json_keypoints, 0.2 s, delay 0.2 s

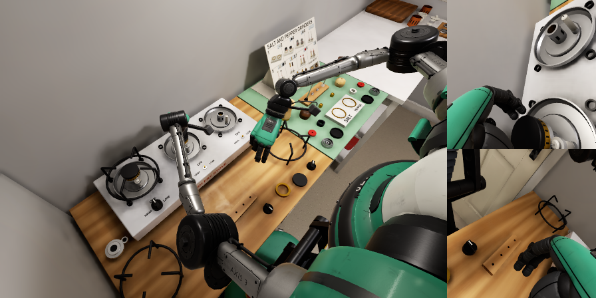R 347 -115 184, -1 -1 -100, -26 97 0, 40, tips 15 19 125, 24 74 126, 7 75 126, -10 41 66, -21 39 59. L 634 24 147, 18 14 -97, -64 77 -1, 68, tips 15 -5 124, 24 -88 125, 7 -88 125, -10 -41 65, -21 -40 59. Base. Camera 156 293 790, 40 -43 -81, -71 -70 2
{"right": {"points": [347.9, -114.4, 304.1, 354.9, -144.0, 184.2, 339.6, -86.1, 184.0], "thumb": [15.0, 19.4, 124.6], "index": [23.9, 73.9, 125.6], "middle": [6.6, 74.5, 125.8], "ring": [-9.6, 40.5, 65.9], "little": [-21.4, 38.6, 59.2]}, "left": {"points": [612.1, 6.5, 263.4, 605.9, 57.5, 146.4, 662.0, -9.8, 146.9], "thumb": [14.5, -5.4, 124.3], "index": [23.9, -88.0, 125.5], "middle": [6.8, -88.2, 125.2], "ring": [-9.7, -40.9, 65.0], "little": [-21.5, -39.5, 59.0]}, "base": [0.0, 0.0, 0.000]}

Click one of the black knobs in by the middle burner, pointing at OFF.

{"right": {"points": [347.8, -114.4, 304.1, 354.9, -144.1, 184.2, 339.5, -86.1, 183.9], "thumb": [14.9, 19.0, 124.5], "index": [23.9, 74.1, 125.6], "middle": [6.6, 74.6, 125.8], "ring": [-9.6, 40.5, 66.0], "little": [-21.1, 38.6, 58.5]}, "left": {"points": [611.6, 6.4, 301.7, 605.3, 57.5, 184.7, 661.6, -9.9, 185.2], "thumb": [14.6, -5.5, 124.3], "index": [23.8, -88.2, 125.5], "middle": [6.7, -88.8, 125.2], "ring": [-9.7, -39.9, 65.8], "little": [-21.3, -39.5, 58.4]}}
